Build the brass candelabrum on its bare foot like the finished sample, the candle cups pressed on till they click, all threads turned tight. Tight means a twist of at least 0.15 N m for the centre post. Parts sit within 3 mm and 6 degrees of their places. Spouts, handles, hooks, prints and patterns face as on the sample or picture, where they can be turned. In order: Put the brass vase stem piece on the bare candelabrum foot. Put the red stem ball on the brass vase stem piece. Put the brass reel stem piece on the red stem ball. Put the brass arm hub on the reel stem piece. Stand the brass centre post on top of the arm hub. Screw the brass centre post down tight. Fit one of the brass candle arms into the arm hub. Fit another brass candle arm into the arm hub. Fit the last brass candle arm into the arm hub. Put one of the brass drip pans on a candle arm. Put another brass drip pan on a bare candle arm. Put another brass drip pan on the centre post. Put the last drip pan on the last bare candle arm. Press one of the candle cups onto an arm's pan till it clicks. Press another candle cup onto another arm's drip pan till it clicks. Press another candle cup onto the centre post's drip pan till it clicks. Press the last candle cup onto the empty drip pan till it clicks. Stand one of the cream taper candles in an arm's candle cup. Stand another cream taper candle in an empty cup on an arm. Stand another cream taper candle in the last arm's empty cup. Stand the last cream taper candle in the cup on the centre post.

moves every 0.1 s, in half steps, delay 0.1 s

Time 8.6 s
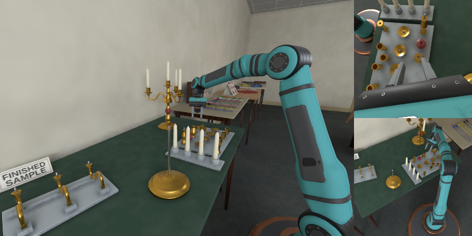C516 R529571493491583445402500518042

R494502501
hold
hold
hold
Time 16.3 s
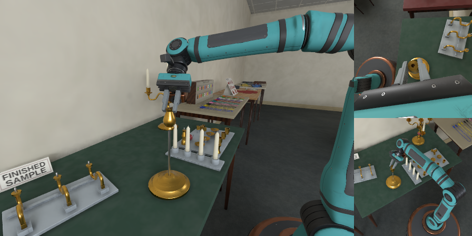C516 R492531376485581443403499524024

R502510500
R502508500
hold
R504500501
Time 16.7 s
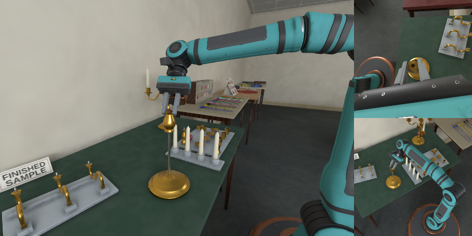C516 R491533375485581443403499524024

hold
hold
hold
R502520500
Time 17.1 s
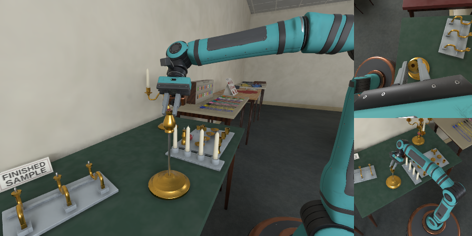C516 R492533376485581443403499524024

R502546500
R502572500
R502580500
R504584499
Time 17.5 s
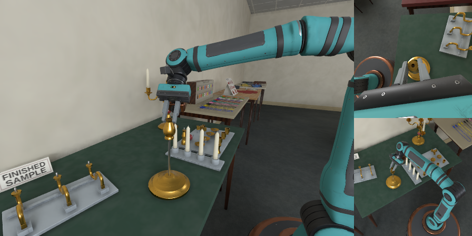C516 R491541376485581443403499524024

R504586499
R504586499
R504586499
R504586499
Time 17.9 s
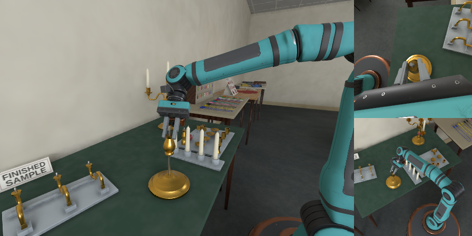C516 R491556375485581443403499524024

R504584499
R504578499
R504568499
R504552499
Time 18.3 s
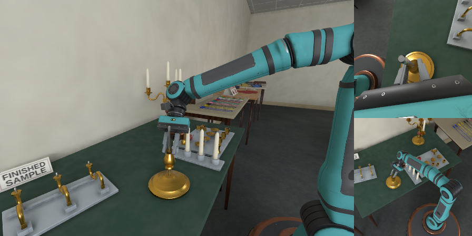C516 R491570375485581443403499524024

R504536499
R504518499
R504508499500500500518
hold
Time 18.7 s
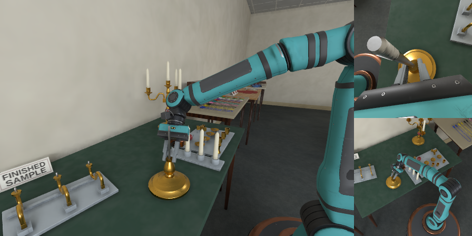C516 R491577375485581443403499524028

hold
hold
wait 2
R506474517
R511448534
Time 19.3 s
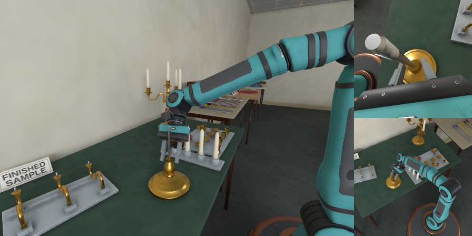C516 R492577375485581443403499524042

R516418556
R521402569
R525400586
R528410598502502500500
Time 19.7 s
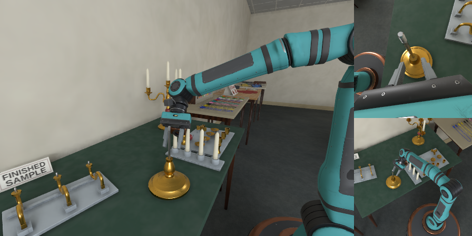C516 R494564384485581443403499524042

R532432612502506500500
R534452621503508497516
R537468629503510497500
R538476633504510499500
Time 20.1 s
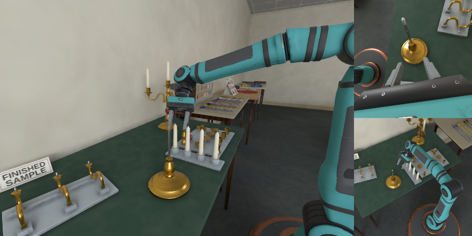C516 R499553402484582444404499527058

R539484635506512498500
R539494635506512498500
R538508633505512496500
R536524631506510498500
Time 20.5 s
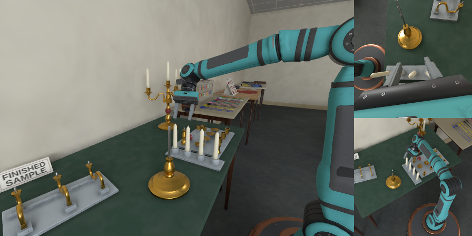C516 R504551424481583448406499533058

R535540628506510498500
R534554624504510499500
R533568618504510499500
R533578612504510498500
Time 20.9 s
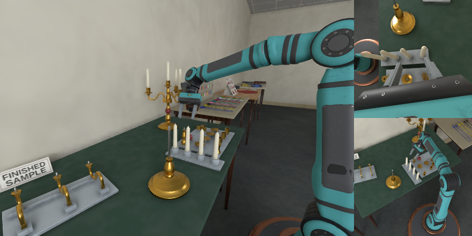C516 R510557445479584450408500538058

R531582609506510498500
R532584606505510498500
R530584605505510498500
R530582601504508498500
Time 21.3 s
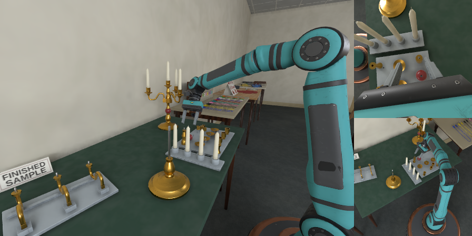C516 R515571463477585453410500544058

R525570588504508498500
R519554569
R512532541
R508514519502502499500
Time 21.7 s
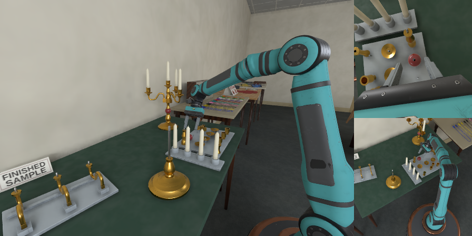C516 R519582477476586455412500547058

R503504505
hold
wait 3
R498496496
hold
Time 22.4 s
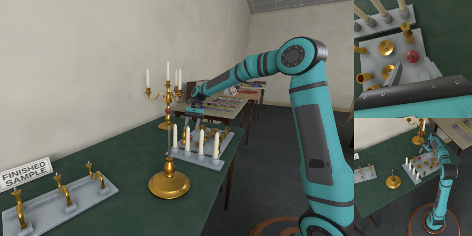C516 R519584479476586456412500548058

hold
hold
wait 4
R496518488
R491536480
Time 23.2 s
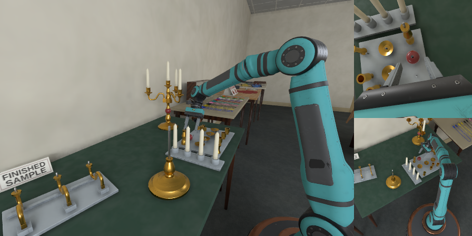C516 R519584479476587456412500548058

R488552470
R487554468
R488546474
R490536478
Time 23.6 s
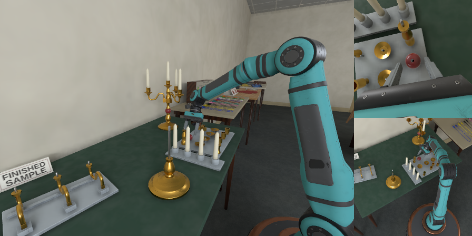C516 R517591475476587456412500548058

R493522488
hold
hold
hold
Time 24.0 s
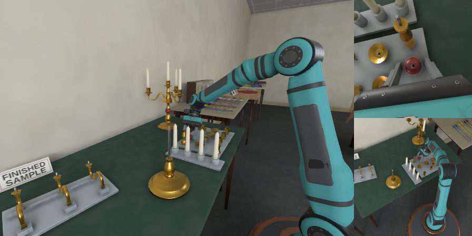C516 R516596473476587456412500548058

R501498497500500500460
R501498497500500500460
R502498499500500500460
R502498499500500500490
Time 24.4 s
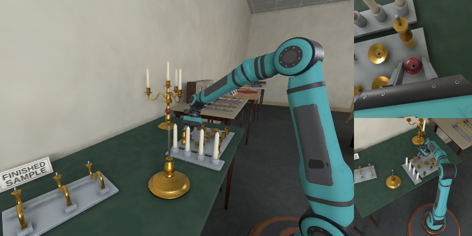C516 R516596473476586456412500548045

R502498499500500500490
R502498499500500500490
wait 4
R501472497
R501446497
R501422497
